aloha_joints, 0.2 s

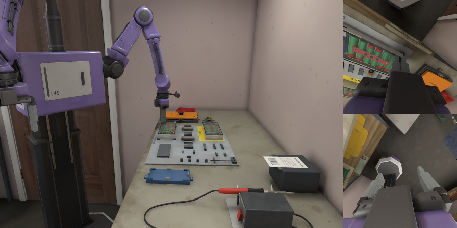R joints 169 -16 -13 121 40 -63 -8, 415 -280 229, 0 0 -100, 0 -100 0, 94. L joints 168 28 -56 140 -21 -14 -153, 204 467 50, -1 0 -100, -86 51 0, 5. Torso joints 749. Base. Camera 1125 -410 439, -67 69 -27, 72 70 -1
[2.935, 0.481, -0.979, 2.443, -0.374, -0.239, -2.667, 0.06, 2.953, -0.285, -0.233, 2.119, 0.694, -1.097, -0.133, 1.00, 0.749, 0.000, 0.000, 0.000]

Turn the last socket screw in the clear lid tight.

[2.956, 0.499, -0.980, 2.442, -0.506, -0.248, -3.009, 0.00, 2.952, -0.285, -0.233, 2.118, 0.694, -1.097, -0.133, 1.00, 0.749, 0.000, 0.000, 0.000]
